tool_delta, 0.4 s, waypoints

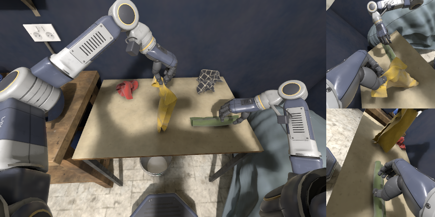R 304 496 342, -8 100 2, -95 -8 29, 40, tips 15 19 125, 21 74 125, 4 74 125, -12 75 122, -28 77 109. L 9 314 395, 0 100 0, -100 0 -6, 0, tips 15 -30 124, 18 -45 124, 3 -46 125, -13 -47 121, -27 -49 109. Base. Head -3 50. Camera 1403, 0 77 64, 100 0 0

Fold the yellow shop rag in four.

R500500500500500500499t500500500i500500500r500499500l500500500 L501544524501499500501t502481494i502509496m501505498r500500500l500500500 B500500500 E497500
